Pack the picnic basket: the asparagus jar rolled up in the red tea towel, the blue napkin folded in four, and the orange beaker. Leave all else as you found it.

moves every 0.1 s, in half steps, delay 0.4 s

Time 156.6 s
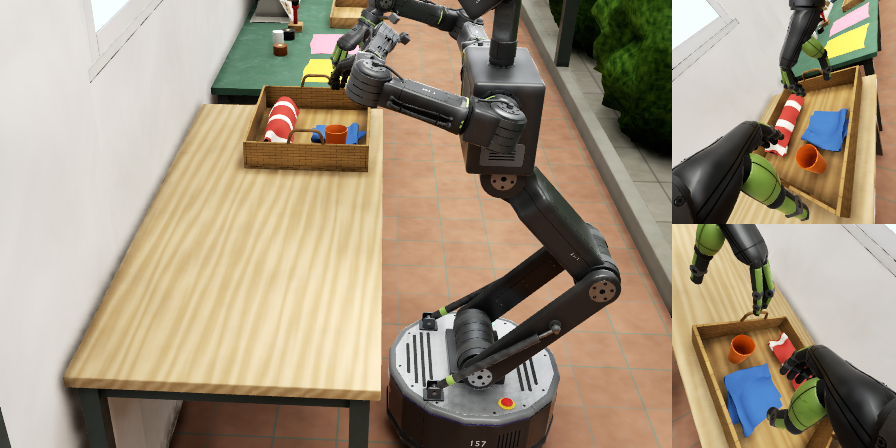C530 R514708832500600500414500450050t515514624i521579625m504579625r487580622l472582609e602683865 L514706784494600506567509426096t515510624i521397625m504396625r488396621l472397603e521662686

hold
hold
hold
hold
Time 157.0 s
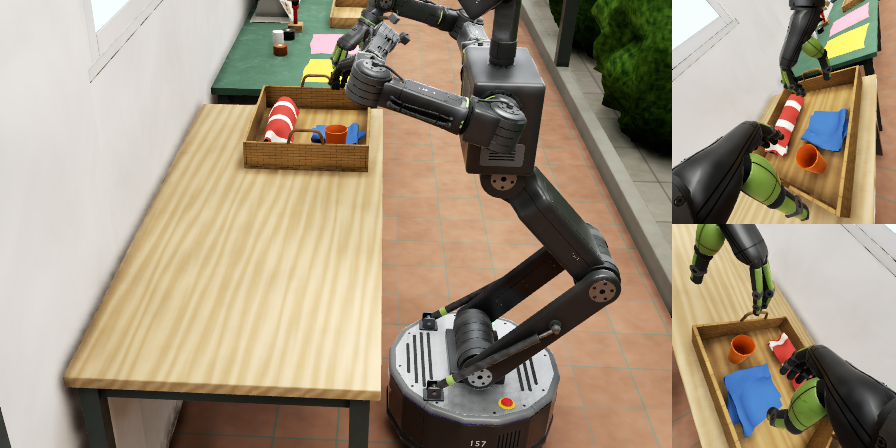C530 R514708832500600500414500450050t515514624i521579625m504579625r487580622l472582609e602683865 L514706784494600506567509426096t515510624i521397625m504396625r488396621l472397603e521662686

done
